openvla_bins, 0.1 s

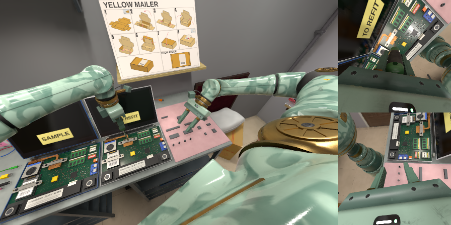R 71 60 530, -57 79 22, -58 -58 57, 49. L -215 47 491, -2 70 72, 65 55 -52, 33. Base. Head -36 46. Camera 587, 0 -69 -72

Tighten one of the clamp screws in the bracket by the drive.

128 128 128 128 128 128 113 126 131 125 128 101 101 54 128 128 128 128 128
